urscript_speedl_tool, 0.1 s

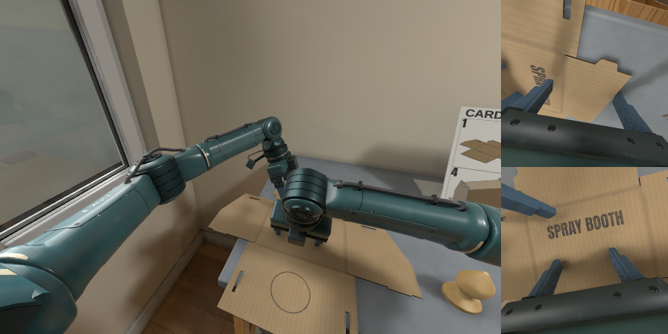R 112 380 316, 14 92 38, 94 0 -34, 80. L 125 376 463, 38 90 -23, 36 9 93, 102. Base. Camera 398, 0 52 86, 100 0 0

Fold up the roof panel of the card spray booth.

speedl(in_tool([0.000, 0.000, 0.000, 0.00, 0.00, 0.00]), a=5) # right
rq_move(70) # right
speedl(in_tool([-0.019, -0.013, -0.042, 0.00, 0.00, 0.00]), a=5) # left
rq_move(23) # left
set_base([0.000, 0.000, 0.00])
